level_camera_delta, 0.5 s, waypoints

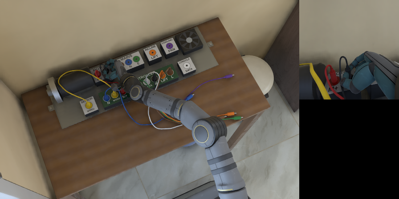R -191 1368 639, -81 57 17, 10 -15 98, 1, tips 18 29 90, 16 48 92, 5 37 53. Base. Camera 1424, -1 94 35, 100 1 0

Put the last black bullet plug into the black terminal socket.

R500506501501499501499t500520488i504482487m500500500 B500500500
